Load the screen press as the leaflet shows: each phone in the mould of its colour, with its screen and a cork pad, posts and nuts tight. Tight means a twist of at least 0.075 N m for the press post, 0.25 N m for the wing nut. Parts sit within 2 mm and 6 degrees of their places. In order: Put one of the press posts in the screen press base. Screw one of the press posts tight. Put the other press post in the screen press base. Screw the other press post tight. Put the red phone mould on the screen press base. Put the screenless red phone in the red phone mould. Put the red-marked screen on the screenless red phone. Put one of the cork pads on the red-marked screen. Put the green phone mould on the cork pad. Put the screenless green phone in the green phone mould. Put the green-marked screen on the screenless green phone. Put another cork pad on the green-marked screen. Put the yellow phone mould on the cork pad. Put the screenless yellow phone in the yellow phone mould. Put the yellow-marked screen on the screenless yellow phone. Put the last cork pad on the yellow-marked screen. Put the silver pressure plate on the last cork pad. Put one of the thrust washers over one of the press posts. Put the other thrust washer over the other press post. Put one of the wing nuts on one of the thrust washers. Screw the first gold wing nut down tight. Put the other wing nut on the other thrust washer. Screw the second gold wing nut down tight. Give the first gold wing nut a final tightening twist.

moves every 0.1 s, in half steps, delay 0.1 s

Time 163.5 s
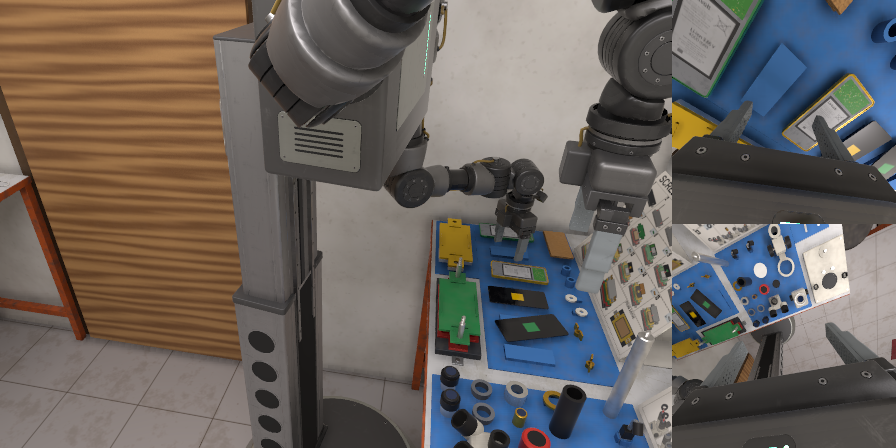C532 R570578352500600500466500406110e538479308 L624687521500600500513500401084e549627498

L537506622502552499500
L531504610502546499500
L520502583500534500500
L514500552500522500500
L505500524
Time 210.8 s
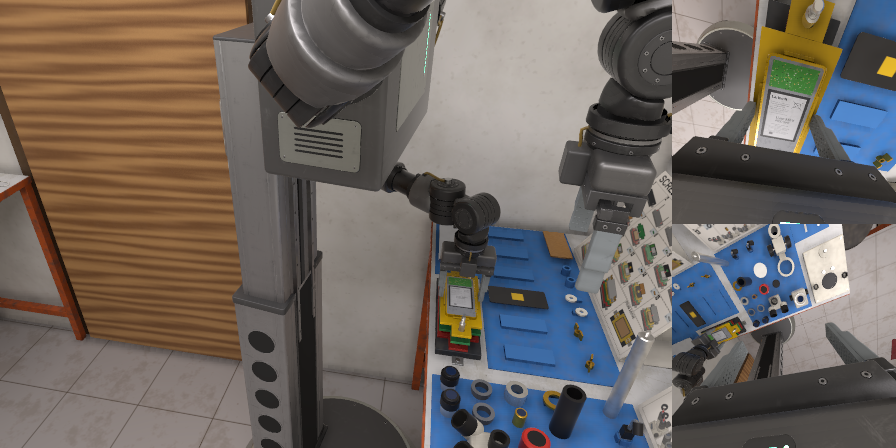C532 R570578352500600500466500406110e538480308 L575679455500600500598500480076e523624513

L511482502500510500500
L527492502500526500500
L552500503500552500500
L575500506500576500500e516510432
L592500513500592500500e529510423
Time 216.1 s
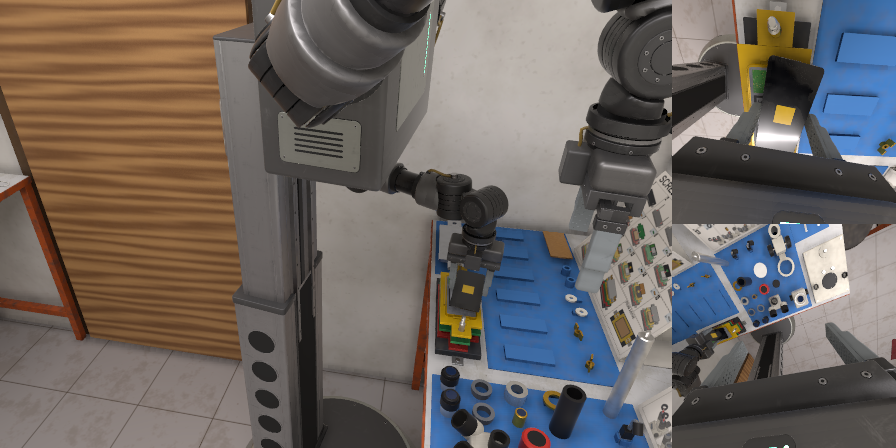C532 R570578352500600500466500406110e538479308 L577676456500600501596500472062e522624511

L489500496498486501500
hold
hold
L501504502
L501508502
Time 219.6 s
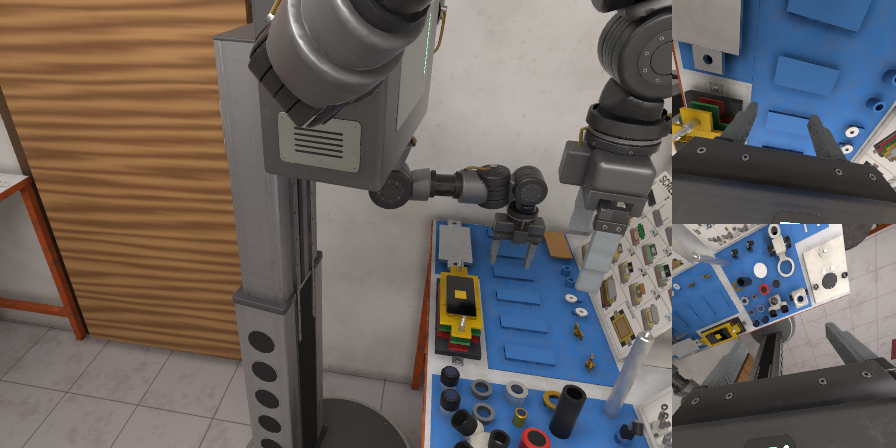C532 R570578352500600500466500406110e538479308 L617680489499600499598500480070e539627494

L594518577
L594518577
L592518576
L592518576
L592516576
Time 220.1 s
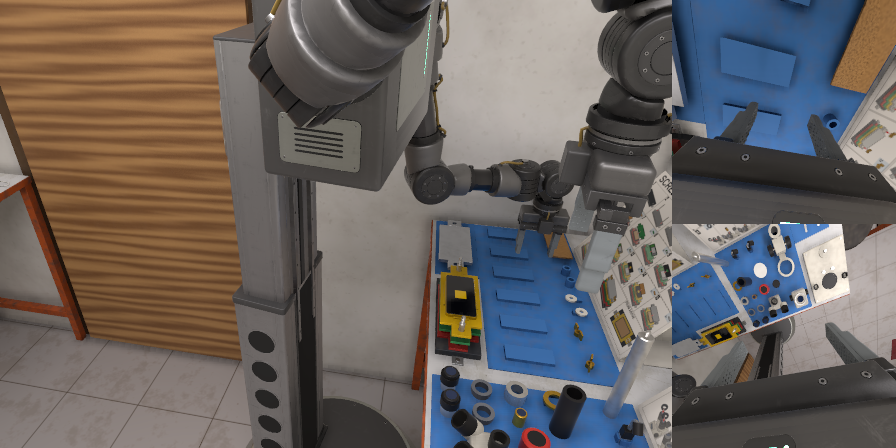C532 R570578352500600500466500406110e538479308 L640685508499600500598500480070e563624499

L591514574502498499500
L585512569e595458549
L577510565
L556506548
L537504529
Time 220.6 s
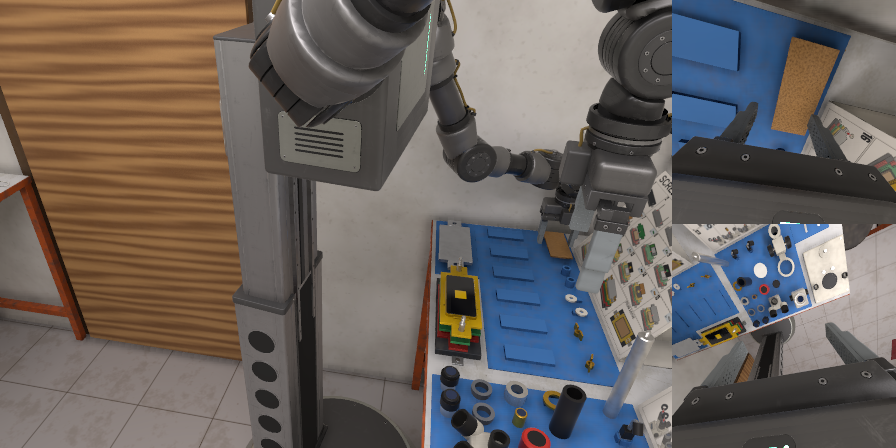C532 R571578353500600500466500406110e538479308 L660688524499600500598501481070e586614510

L517502512
hold
hold
hold
hold
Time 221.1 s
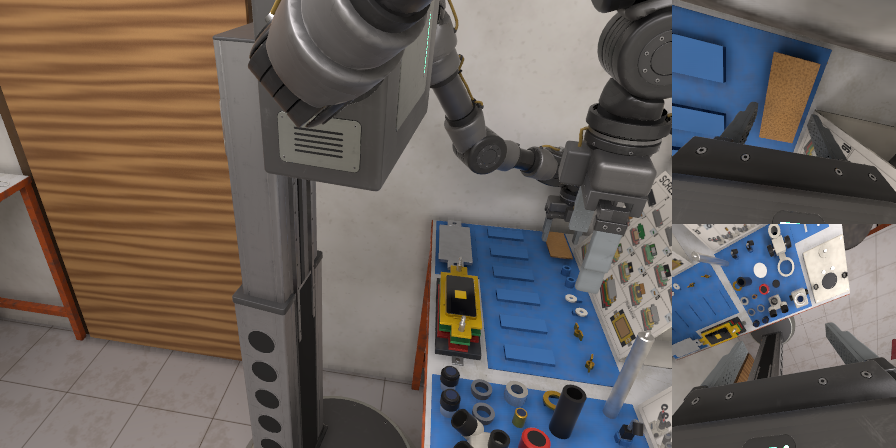C532 R570578352500600500466500406110e538479308 L662689526500600500598500480070e589612511

L500506507
L501512512
L502516509
L501514502
L500512500
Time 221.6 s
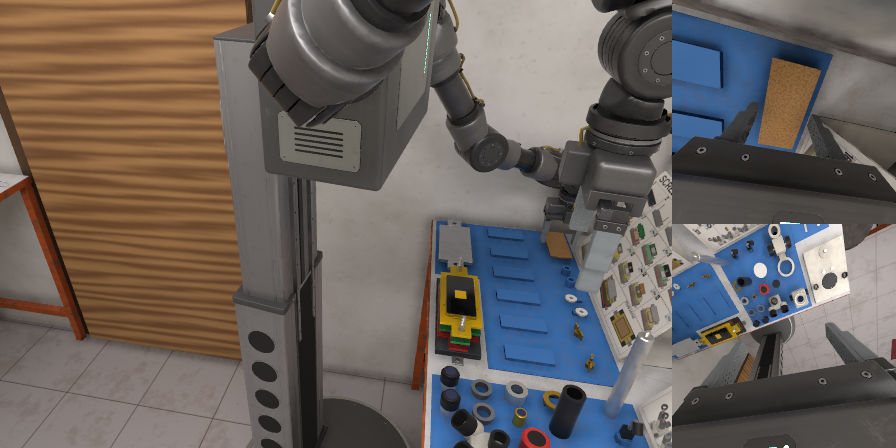C532 R570578352500600500466500406110e538479308 L662691527500600500598500480070e590611512

L500508500
L500504500
L500502500
hold
L498500501500502500478
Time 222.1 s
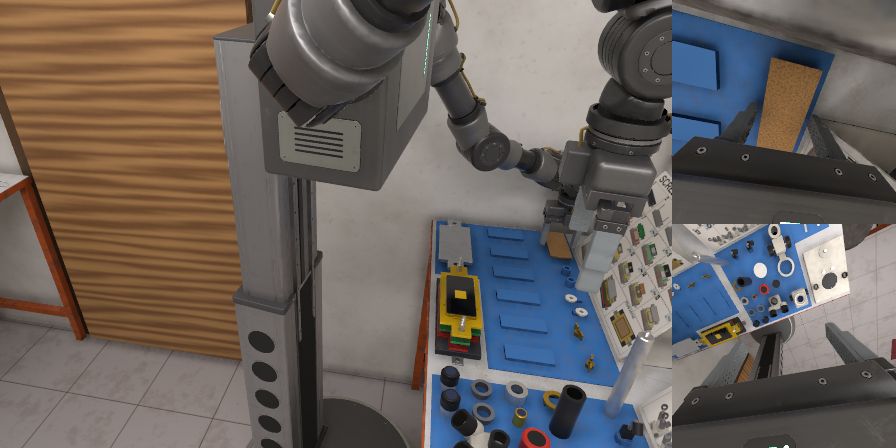C532 R570578352500600500466500406110e538479308 L662693527500600500598500480070e591611512

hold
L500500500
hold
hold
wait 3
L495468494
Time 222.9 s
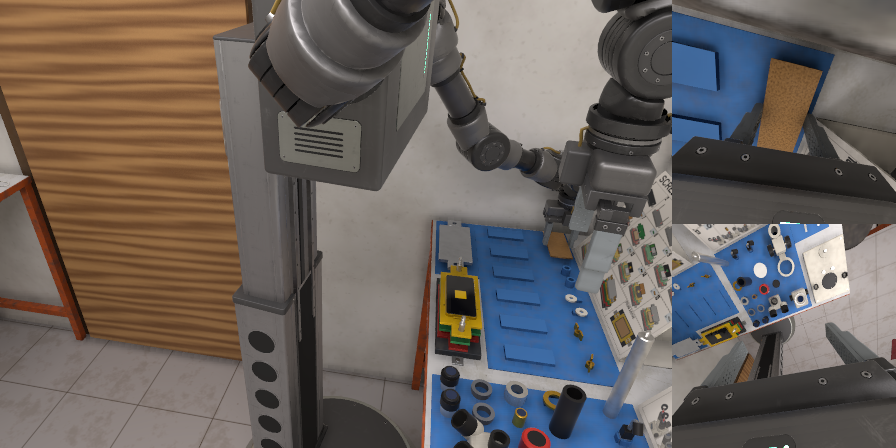C532 R570578352500600500466500406110e538479308 L662692527500600500598500480057e591611512

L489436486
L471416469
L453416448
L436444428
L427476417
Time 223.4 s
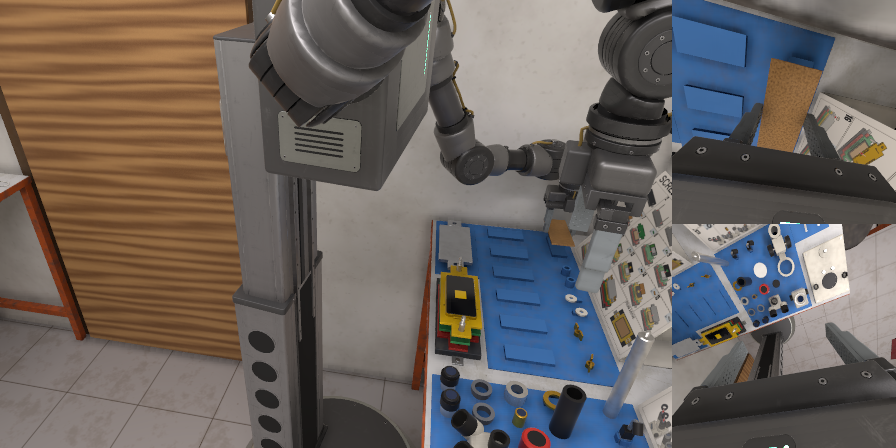C532 R570578352500600500466500406110e538479308 L654676518501600501598499480057e577619504

L421498412
L422502414
L420502415
L420500415
L419500416
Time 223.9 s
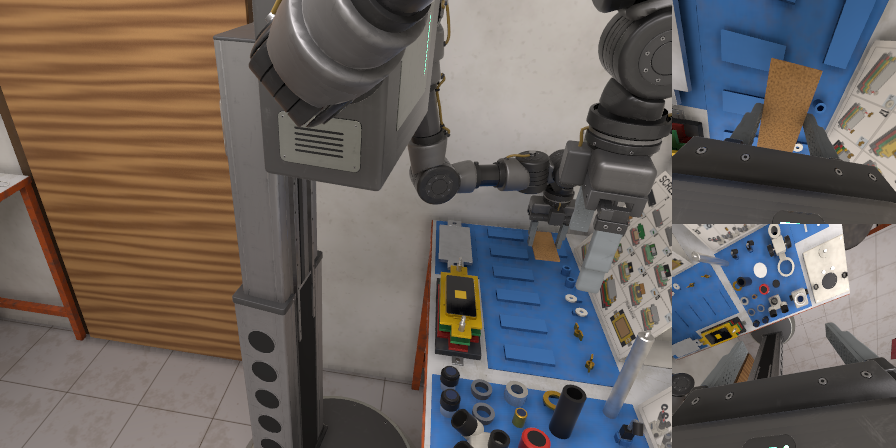C532 R570578352500600500466500406110e538479308 L634675496500600501598500480057e557626496

L419502416e423510478
L417502417
L417500420
L415500421
L413502425
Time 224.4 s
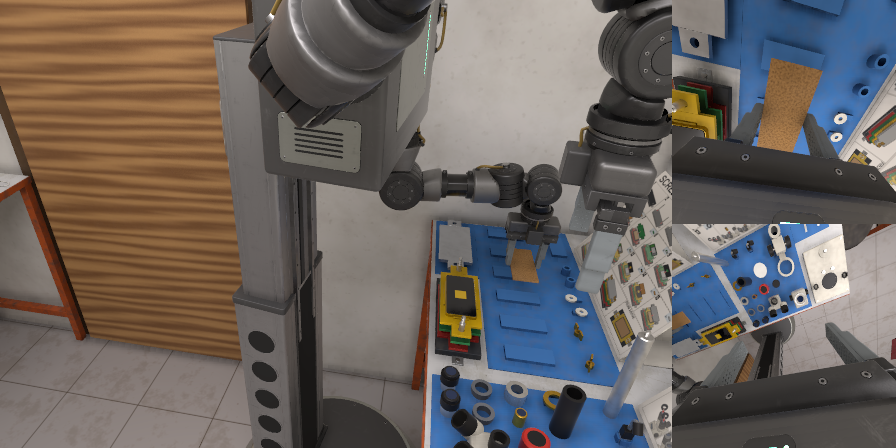C532 R570578352500600500466500406110e538479308 L613675476500600501598500480057e538627494

L413502428
L410502430
L406500436
L404500442
L403500455
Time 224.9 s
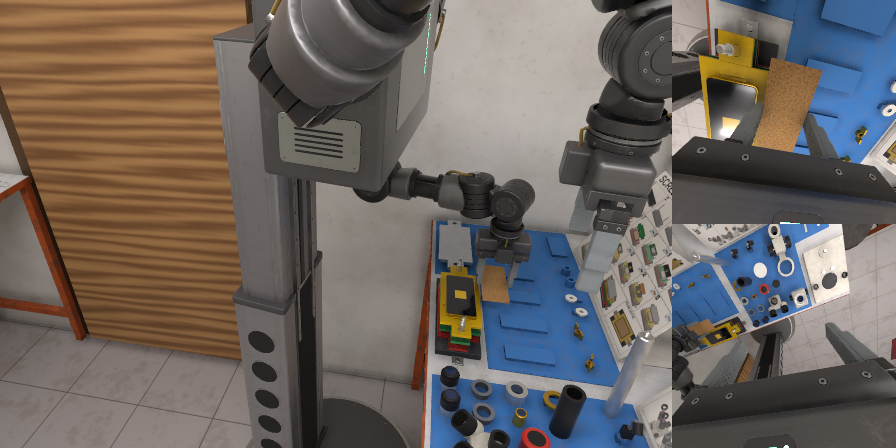C532 R570578352500600500466500406110e538480308 L590675459500600501598500480057e526626503

L411502469
L431502485e471490532
L456500495
L478500501
hold
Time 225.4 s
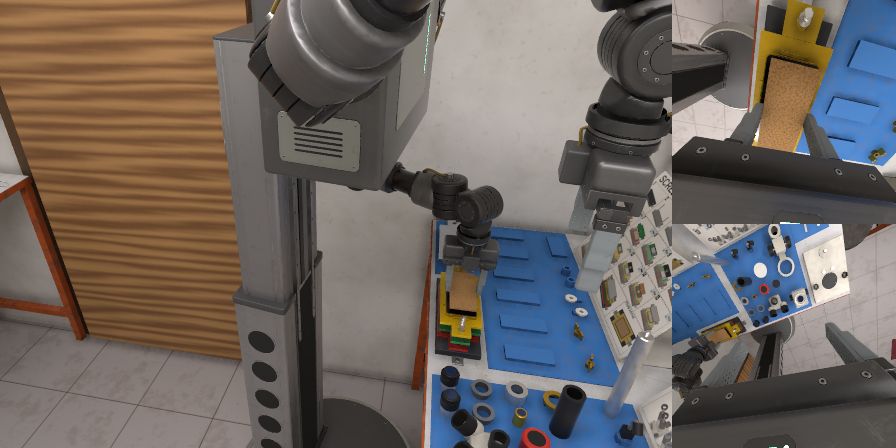C532 R570578352500600500466500406110e538479308 L575675455500600500598500480057e521624510

hold
hold
hold
L500504500
L500510500
L500512500
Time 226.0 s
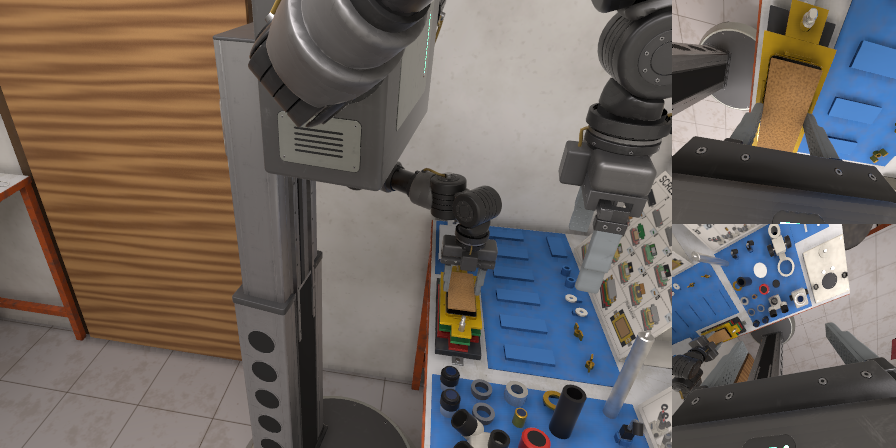C532 R570578352500600500466500406110e538479308 L574676455500600500598500480057e521624511

L501510502
hold
L500502500500498500511
hold
hold
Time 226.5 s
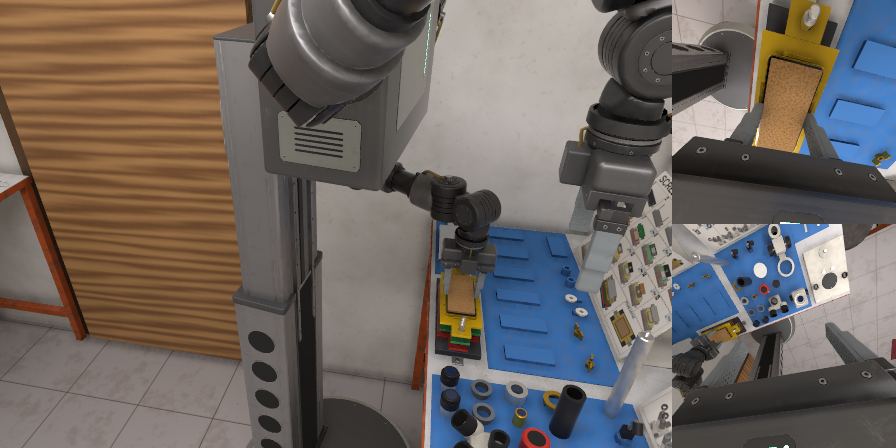C532 R570578352500600500466500406110e538479308 L574678455500600500598500480061e521624511

hold
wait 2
L501490502
L500482500
L500484500e501500504
Le511502514
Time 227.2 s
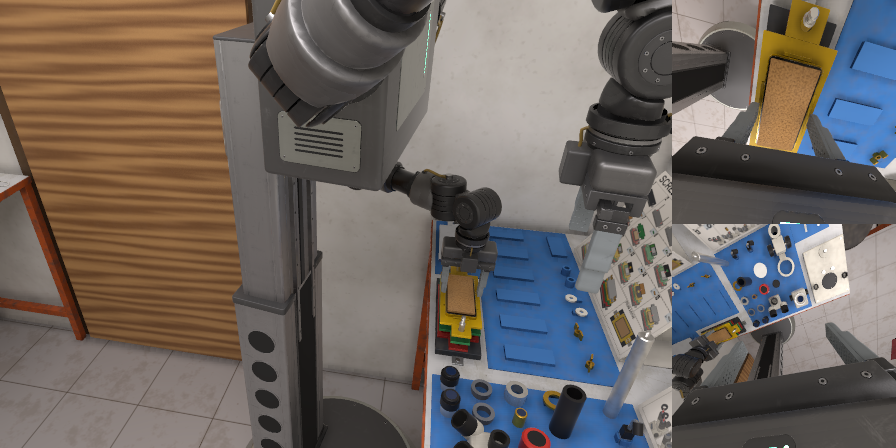C532 R570578352500600500466500406110e538479308 L575675455500600500598500481068e521624511

L501498502500502500536e517502520
L503500510e510498520
L504500525500500500500
L509502551
L512500576
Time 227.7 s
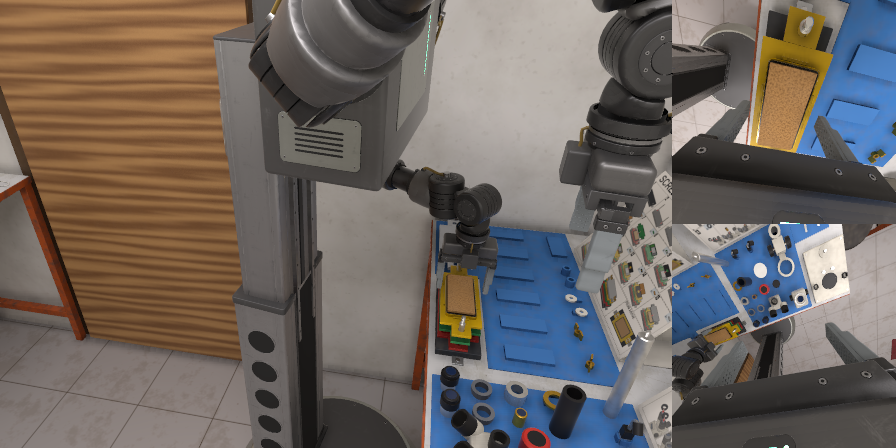C532 R571578352500600500466500406110e538479308 L575675458500600500598500480103e521623515

L518500597
L522500609
L523500613
L523502616
L524512617
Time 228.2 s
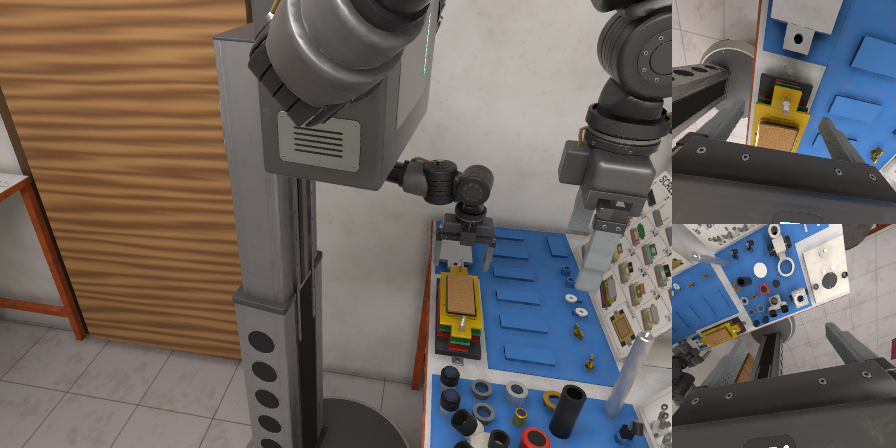C532 R570578353500600500466500406110e538479308 L580675483500600499598500480104e506620507

L524522617
L524530617
L523536616e545516451
L521538610e559518473
L520538603e566518488
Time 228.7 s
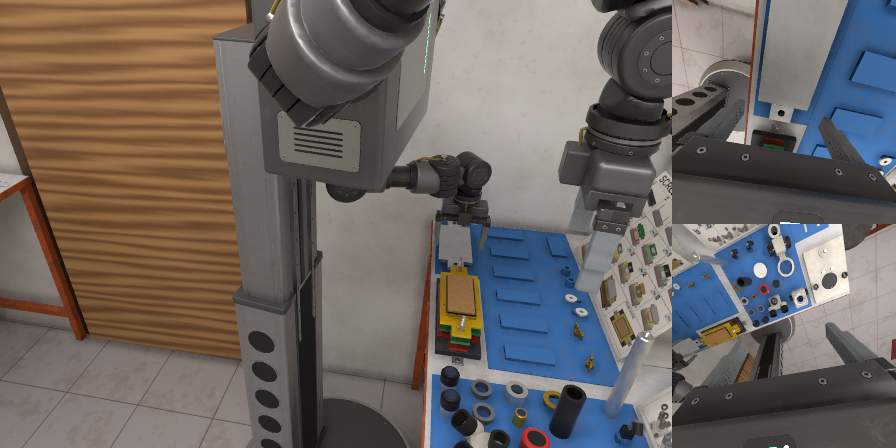C532 R570578352500600500466500406110e538479308 L586682512500600499598500480104e514623490

L516530578e556514495
L511522552e539510498
L507510525e518504501
L502504509e507502502
Le500500503
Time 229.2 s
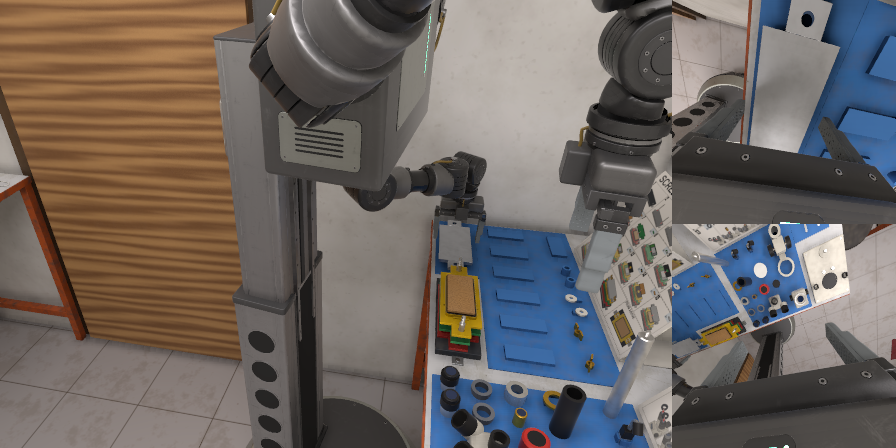C532 R571578352500600500466500406110e538479308 L589687527500600500598500480104e523625489

L500500500
hold
hold
Le504502505
hold
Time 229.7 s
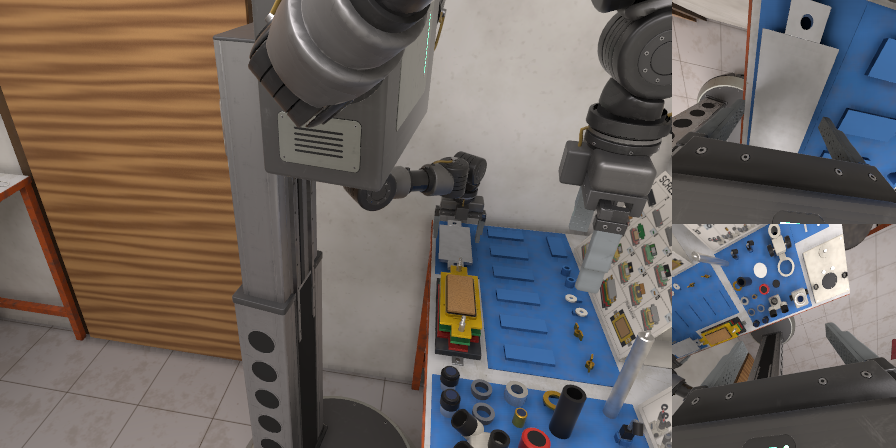C532 R570578352500600500466500406110e538479308 L589688527500600500598500480104e523625489

Le507502512
L500502500
L501510502
L501518502
L500522500
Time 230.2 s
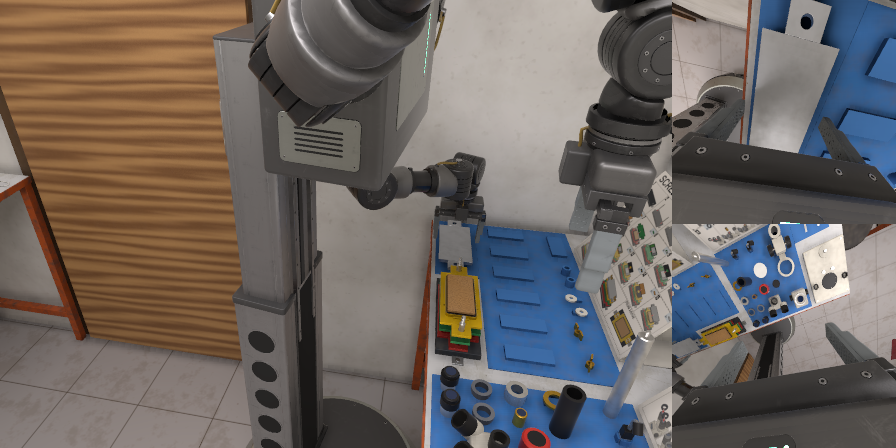C532 R570578352500600500466500406110e538479308 L589689527500600500598500480104e525625490

L499520498
L499514498
L500508500
L501506502
hold
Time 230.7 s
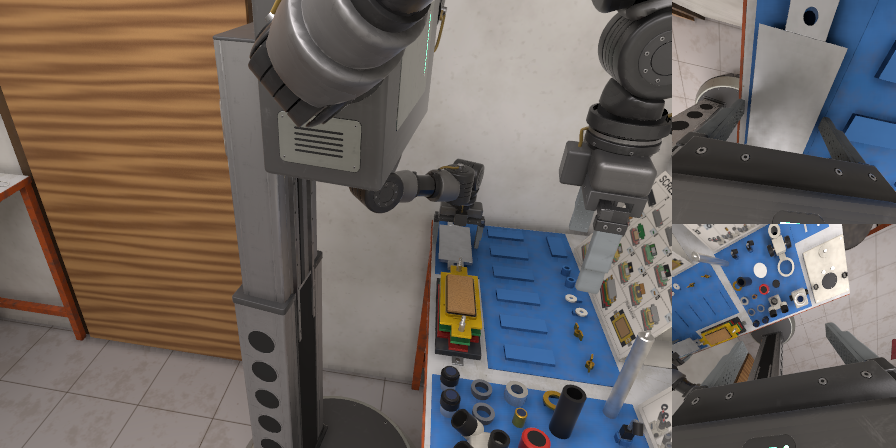C532 R570578352500600500466500406110e538479308 L589693527500600500598500480104e527626487

hold
hold
L500498500500500500474
hold
L500500500
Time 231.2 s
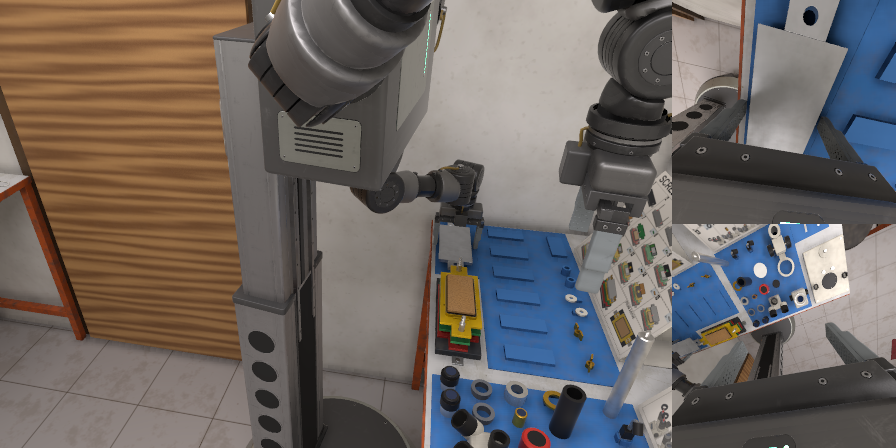C532 R570578352500600500466500406110e538479308 L589693527500600500598500480087e527626487

hold
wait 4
L500488500
L500474500
L501450502e475500549
L499430498e466498571
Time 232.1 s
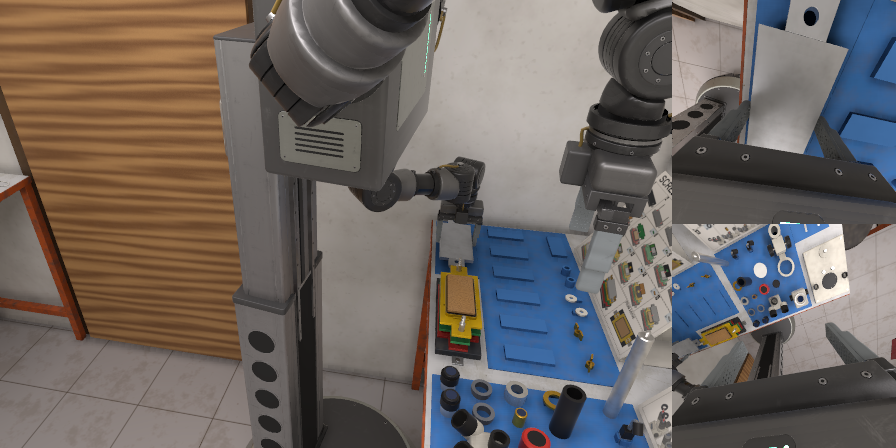C532 R571578352500600500466500406110e538479308 L589688527500600500598500480088e524626491

L497418490e458492584
L494420472e457488583
L488430444e457482575
L484444416e459480569
L480464397e468482554
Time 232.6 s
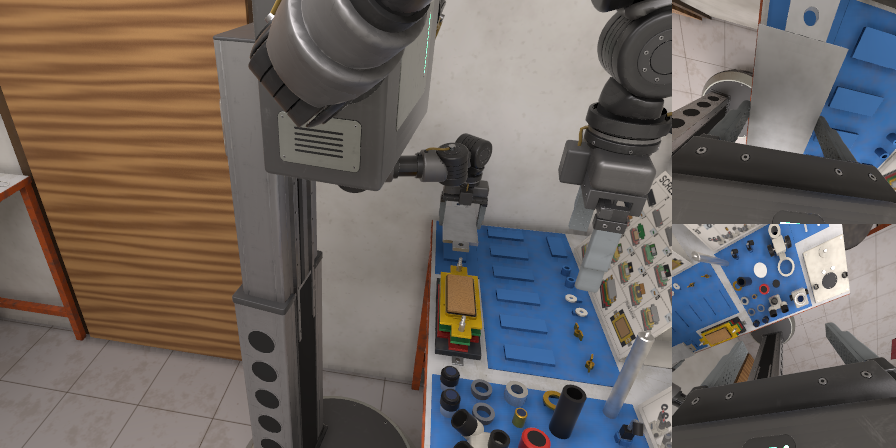C532 R571578353500600500466500406110e538479308 L587671517500600501598500480088e513622511

L478482389e480486543
L477492384e493490538
L478496381e511494537
L477498384e527498535
L477498384e541504524
